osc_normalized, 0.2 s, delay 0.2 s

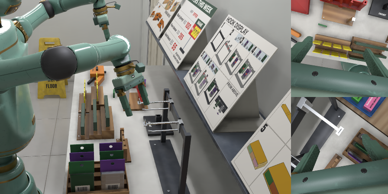R 541 -223 301, 32 -28 -91, -66 -75 0, 93. L 467 402 363, 26 0 -97, 0 -100 0, 110. Base. Camera 398 -1288 856, 14 89 -43, 99 -14 4

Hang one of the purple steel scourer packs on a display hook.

[-0.090, 0.026, -0.028, 0.004, -0.002, -0.210, -0.69, 0.000, 0.000, 0.000, 0.000, 0.000, 0.000, -1.00, 0.000, 0.000, 0.000]
